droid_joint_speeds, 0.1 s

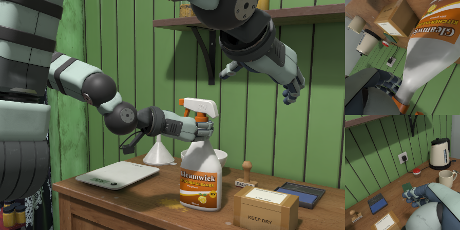R joints 170 0 -88 118 -78 -17 50, 364 -434 327, 63 59 -49, 59 -79 -19, 81, tips 13 -10 103, 18 89 104, 3 90 105, -11 90 102. L joints 120 -16 72 84 45 47 -120, 556 -205 201, 99 16 0, -15 95 28, 57, tips 17 -6 105, 17 -79 106, 3 -74 105, -11 -73 102. Torso joints 600. Camera -141 -635 350, 81 57 -15, 58 -82 1

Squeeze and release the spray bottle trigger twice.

[0.00, 0.00, 0.00, 0.00, 0.00, 0.00, 0.00, 0.00, 0.000, 0.000, 0.000, 0.000, 0.000, 0.000, 0.000, 0.000, 0.000, 0.000, 0.000, 0.000, 0.00, 0.01, 0.01, 0.03, 0.02, 0.02, 0.02, 0.05, -0.005, 0.051, -0.008, 0.002, -0.024, -0.007, -0.001, -0.054, -0.010, 0.002, -0.035, 0.001, 0.000]
